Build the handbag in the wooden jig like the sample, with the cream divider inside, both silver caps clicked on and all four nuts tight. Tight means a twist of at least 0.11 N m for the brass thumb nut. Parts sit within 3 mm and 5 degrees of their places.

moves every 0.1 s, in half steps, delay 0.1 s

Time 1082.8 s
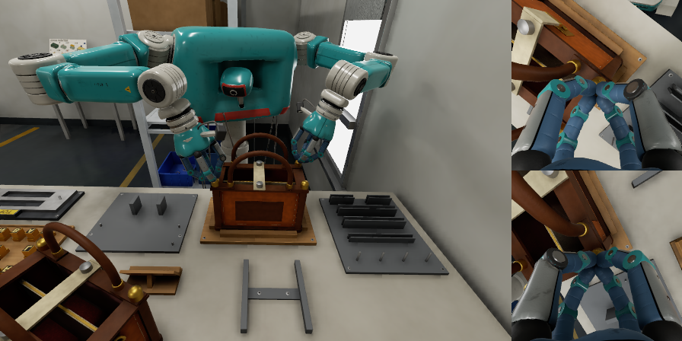C532 R475578364536593499409534475002t500491620i508500620m500506619r490500622e387530385 L531577389464593499520509598004t500508621i509500621m500490621r491500621e593530447

R496490501485458499500t500495502i505500502m500507503r496500501 L501490502515460501500t500506502i504500501m500496501r496500502
R497492503468418499500t500493503i508500502m500509503r493500502 L501492502530420501500t500508502i507500502m500493502r492500502
R499496503461402499500r493500502 L501496502539402501500m500493502
R500496500461400499500t500497501 L501498502540398500500
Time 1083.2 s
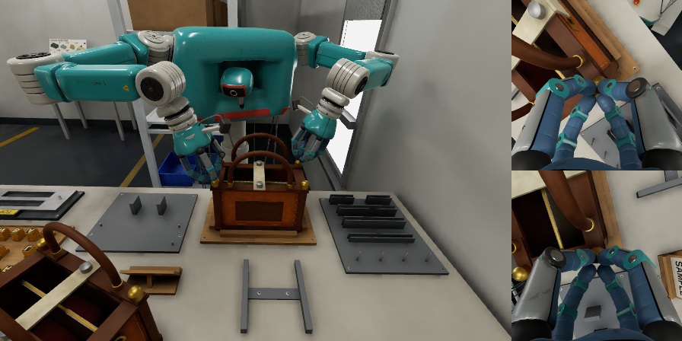C532 R475577364536593500428527436013t500486623i513500622m500513622r487500622e386530385 L531576389463593499480493598013t500514623i513500622m500487622r488500622e594528447

R500498500461398499500 L499498503539398501500
R499498503460396500500e500494500 L499498503539396501500e502480499
R500498504460398500500 L501496502539398501500
R499496503460398500500 L501496502540398500500
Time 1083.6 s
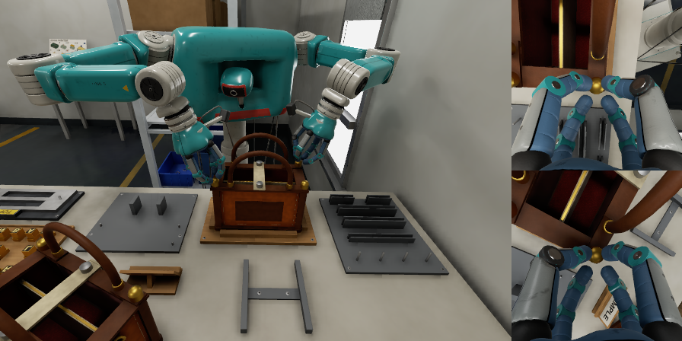C532 R475577364536593500496502400018t500484623i516500623m500516623r484500623e386530385 L531576389464593499419469549018t500516623i516500623m500484623r484500623e594525447

R498498501461398499500 L499498503540398500500
R500498500460396500500 L498498501540396500500
R501498502460398500500 L499498503539398501500
R499496503460398500500 L501498502539398501500
